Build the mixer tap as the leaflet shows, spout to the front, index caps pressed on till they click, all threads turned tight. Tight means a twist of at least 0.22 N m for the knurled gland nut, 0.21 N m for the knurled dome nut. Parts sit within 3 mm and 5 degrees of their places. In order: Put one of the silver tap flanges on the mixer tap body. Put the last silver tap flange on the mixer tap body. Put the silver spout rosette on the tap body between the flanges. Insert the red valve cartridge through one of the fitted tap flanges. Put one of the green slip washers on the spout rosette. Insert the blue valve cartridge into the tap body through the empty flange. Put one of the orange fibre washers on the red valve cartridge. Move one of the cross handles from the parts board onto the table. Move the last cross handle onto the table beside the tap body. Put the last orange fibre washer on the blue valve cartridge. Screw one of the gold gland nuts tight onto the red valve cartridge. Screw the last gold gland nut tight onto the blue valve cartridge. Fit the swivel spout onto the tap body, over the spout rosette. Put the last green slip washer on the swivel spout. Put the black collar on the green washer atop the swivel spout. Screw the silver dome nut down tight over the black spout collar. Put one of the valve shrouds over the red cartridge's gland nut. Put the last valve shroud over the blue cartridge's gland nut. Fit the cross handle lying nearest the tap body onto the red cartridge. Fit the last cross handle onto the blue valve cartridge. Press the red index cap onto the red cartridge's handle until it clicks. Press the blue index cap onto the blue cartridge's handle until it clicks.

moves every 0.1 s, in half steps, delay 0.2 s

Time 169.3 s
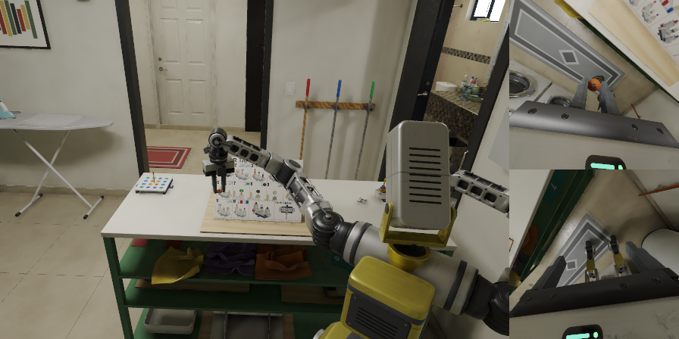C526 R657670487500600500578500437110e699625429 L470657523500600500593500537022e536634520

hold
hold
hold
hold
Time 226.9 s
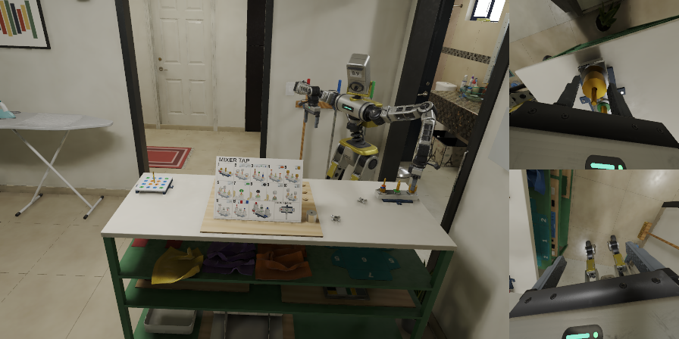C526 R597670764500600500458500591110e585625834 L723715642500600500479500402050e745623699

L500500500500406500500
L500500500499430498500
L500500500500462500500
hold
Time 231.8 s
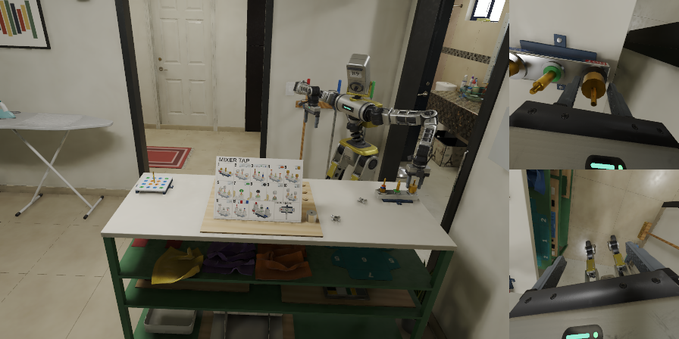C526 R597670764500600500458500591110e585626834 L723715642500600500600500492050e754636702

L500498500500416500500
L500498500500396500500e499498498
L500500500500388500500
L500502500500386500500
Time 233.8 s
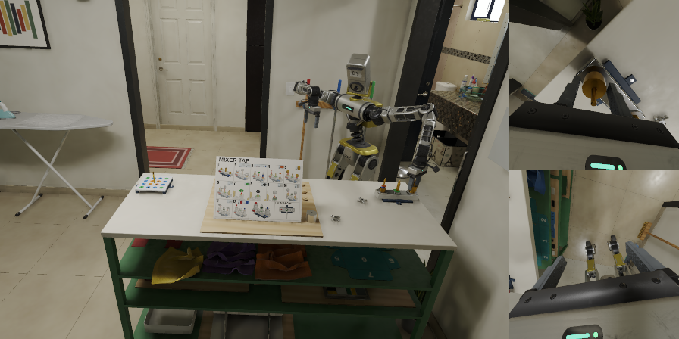C526 R597670764500600500458500591110e585625834 L723715642501600500432501427050e747625699

L500500500498386501500
L500500500500388500500
L500500500500406500500
L500500500500430500500
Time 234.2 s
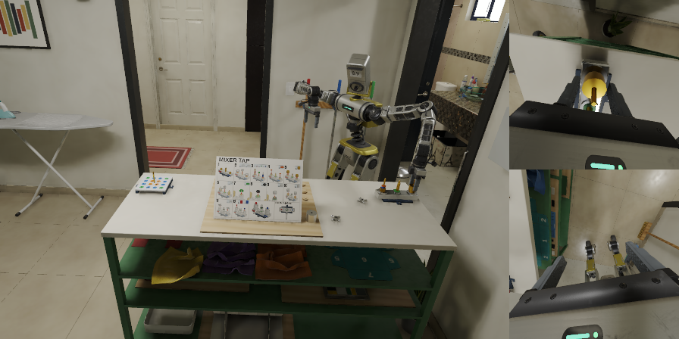C526 R597670764500600500458500591110e585625834 L723715642500600500510500401050e745622699

L498500501500462500500
hold
L500500500
hold
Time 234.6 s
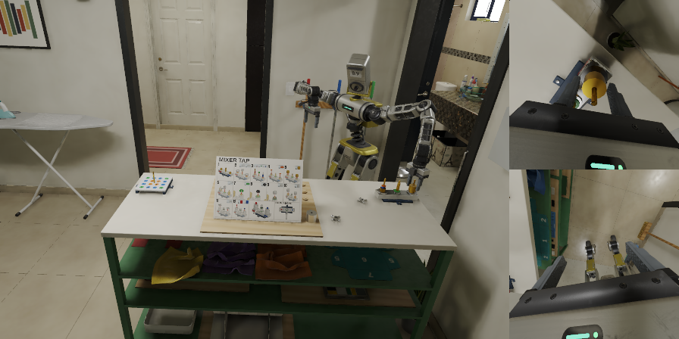C526 R597670764500600500458500591110e585625834 L723715642500600500542500409050e743620698

L500500500500500500482
hold
hold
hold
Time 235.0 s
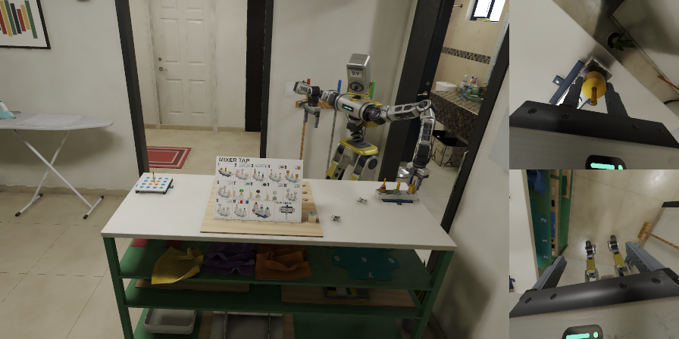C526 R597670764500600500458500591110e585625834 L723715642500600500542500409040e743620698

L500500500500506500500
L500500500500528500490
L500500500500554500500
L500500500500582500500
L500500500500604500500
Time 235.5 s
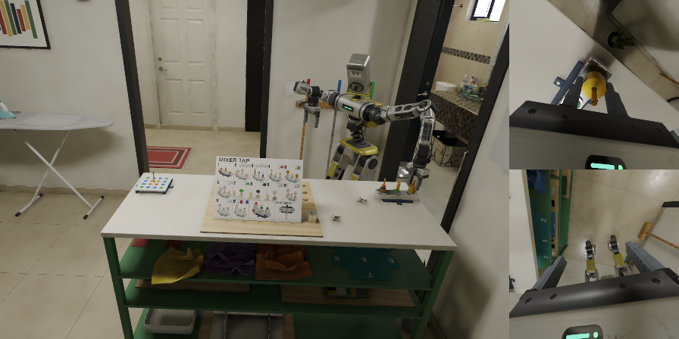C526 R597670764500600500458500591110e585625834 L723715642500600500528500404040e744621699

L500500500500614500500
L500500500500616500500
L500500500500614500500
L501500502500614500500
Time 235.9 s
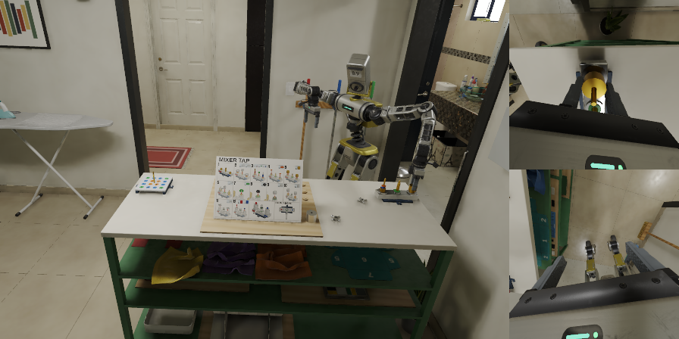C526 R597670764500600500458500591110e585625834 L723715642500600500453500412040e747625700

L501500502500616500500
L501500502500616500500
L501500502500616500500
L501500502500616500500
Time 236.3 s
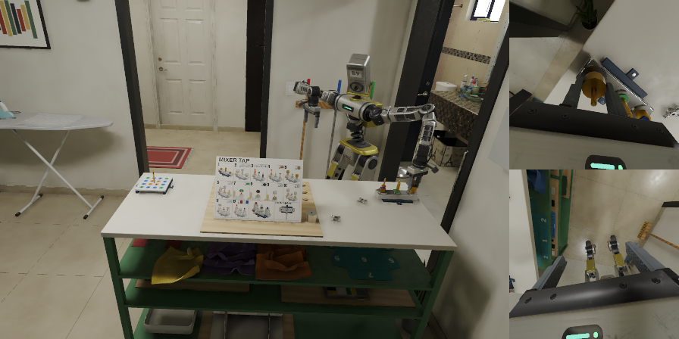C526 R597670764500600500458500591110e585625834 L723715642500600500401500489040e749628700

L501500502500616500500
L501500502500614500500
L501500502500614500500
L501500502500616500500
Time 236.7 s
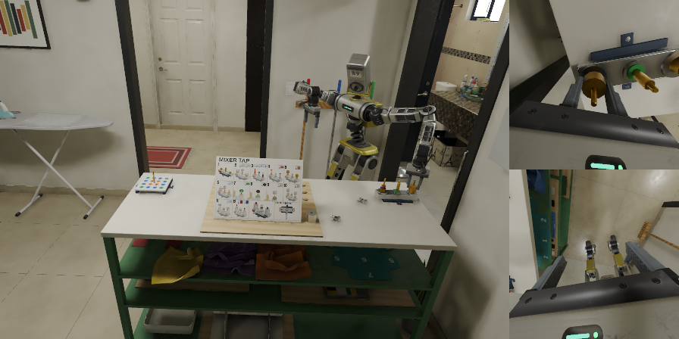C526 R597670764500600500458500591110e585625834 L723715642500600500427500569040e751630701

L501500502500616500500
L501500502500616500500
L501500502500616500500
L501500502500616500500
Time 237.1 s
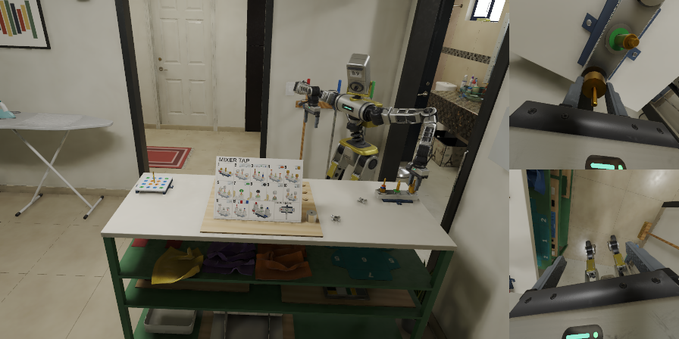C526 R597670764500600500458500591110e585625834 L723715642500600500506500600040e752633701

L501500502500614500500
L501500502500614500500
L501500502500616500500
L501500502500612500500
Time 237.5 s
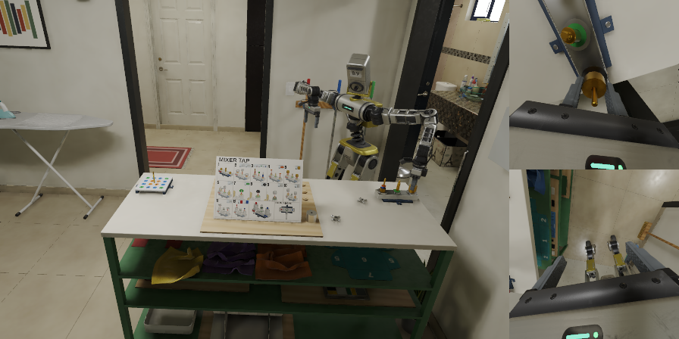C526 R597670764500600500458500591110e585625834 L723716642500600500580500560040e753634702

L500500500500594500500
L500500500500570500500
L500500500500538500500
L501500502500514500500
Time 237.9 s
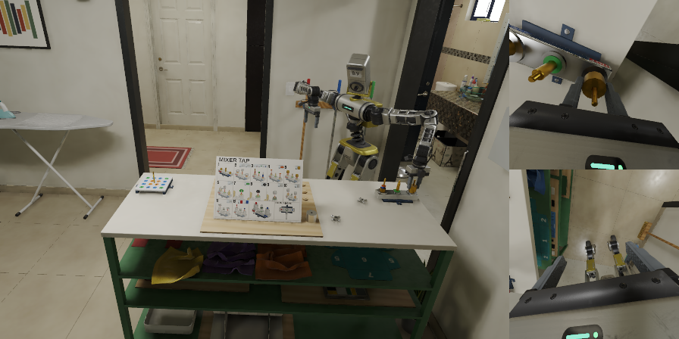C526 R597670764500600500458500591110e585625834 L723716642500600500600500500040e754636702

hold
hold
L500500500500500500510
hold
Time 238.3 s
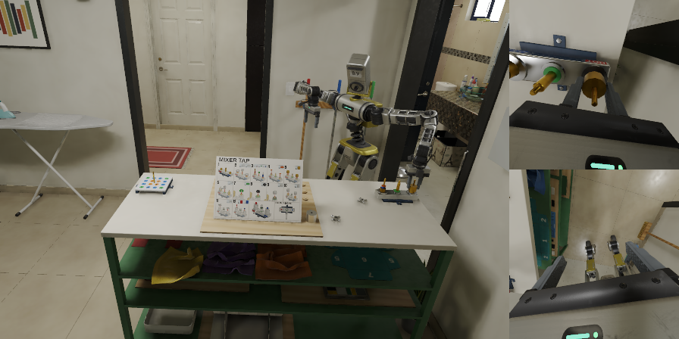C526 R597670764500600500458500591110e585625834 L723716642500600500599500488040e754636702

hold
hold
L500500500500494500500
L500500500500472500500
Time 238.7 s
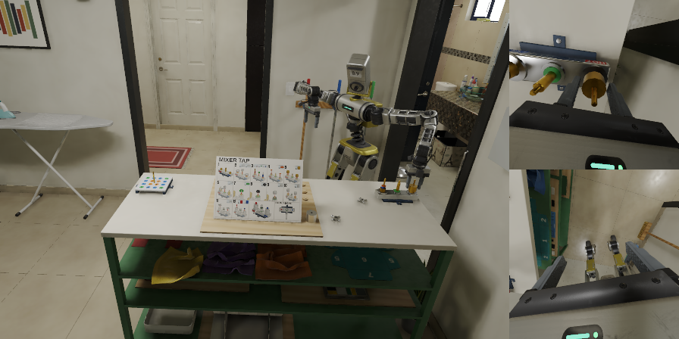C526 R597670764500600500458500591110e585625834 L723716642500600500599500489050e754636702

L500500500500448500500
L500500500500420500500e501500502
L500500500500398500500
L500500500500388500500
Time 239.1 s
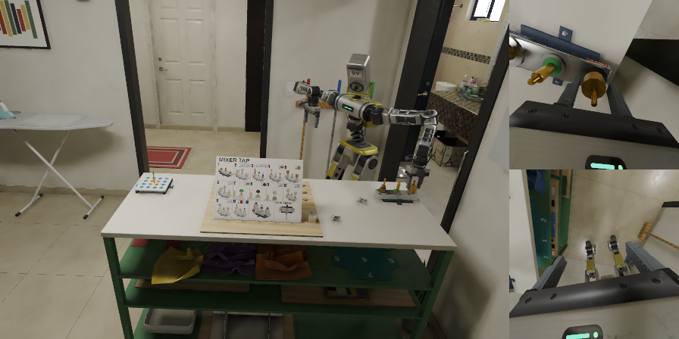C526 R597670764500600500458500591110e585625834 L723716642500600501594500535050e753635702

L500500500500388500500
L500500500500388500500
L500500500499386498500
L500500500500386500500
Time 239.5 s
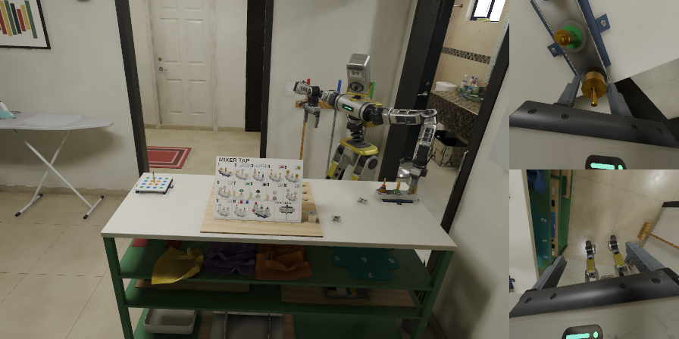C526 R597670764500600500458500591110e585625834 L723716642500600500545500589050e753634702

L500500500500388500500
L500498500500388500500
L500500500500388500500
L500500500500388500500
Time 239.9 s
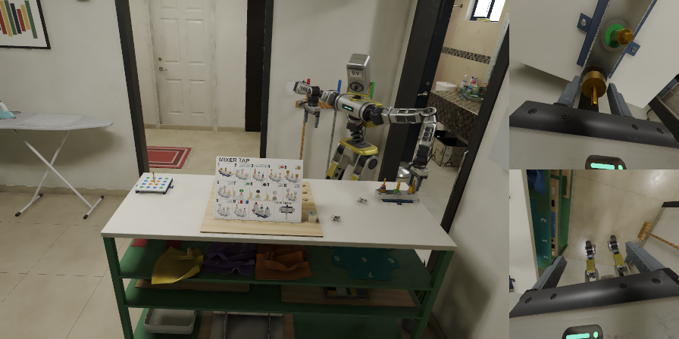C526 R597670764500600500458500591110e585625834 L723716642500600500463500593050e751631701

L500500500500386500500e496494498
L500500500500386500500
L500500500500388500500
L500500500500388500500
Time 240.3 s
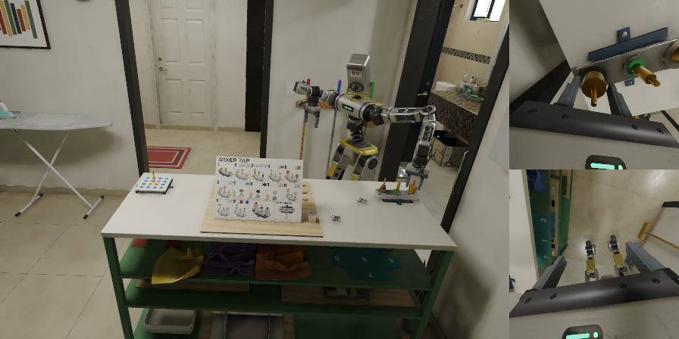C526 R597670764500600500458500591110e585625834 L723716642500600500403500523050e750629701

L500500500500386500500
L500500500500386500500
L500500500500388500500
L500500500500388500500
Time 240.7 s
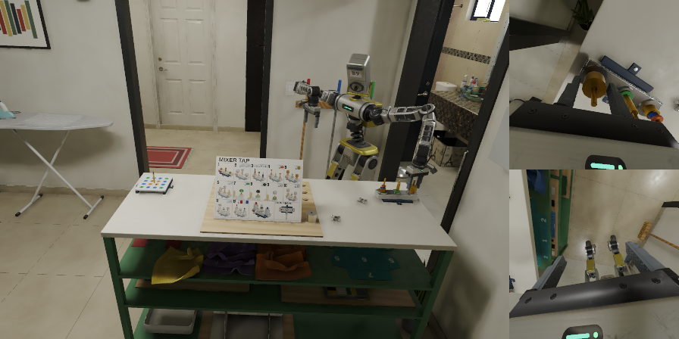C526 R597670764500600500458500591110e585625834 L723716642500600500418500442050e748626700

L500500500500390500500
L500500500500408500500
L500500500500432500500
L500498500500464500500
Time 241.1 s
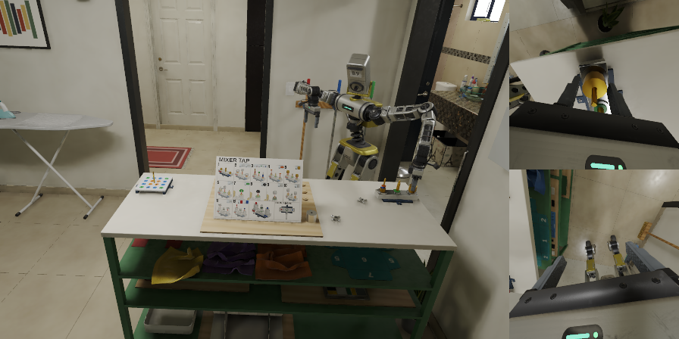C526 R597670764500600500458500591110e585625834 L723716642500600500473500404050e746623699

L500500500500488500500
L500500500
hold
L500500500500500500482
